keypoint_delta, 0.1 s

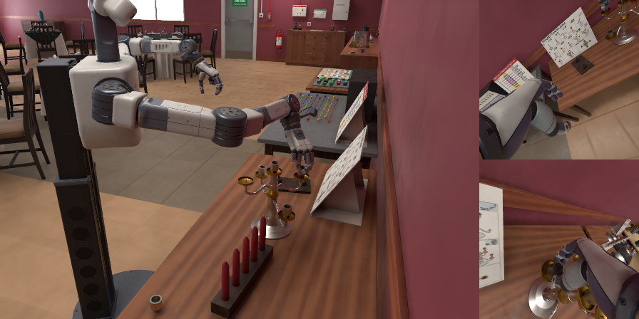R 226 533 1152, 1 100 0, 39 0 -92, 23, tips 14 27 124, 23 65 125, 6 65 125, -10 43 56, -22 41 51. L -134 395 1698, 0 100 0, -97 0 24, 55, tips 15 -12 125, 24 -82 125, 6 -82 126, -10 -40 66, -21 -39 59. Base. Camera 769, 1 40 92, 100 -2 0

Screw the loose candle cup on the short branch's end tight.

R501500500506500486489500512t503512497i499495499m500496498r500500500l500500500 L500500500496500501505500499t500500500r500500500l500500499 B500500500
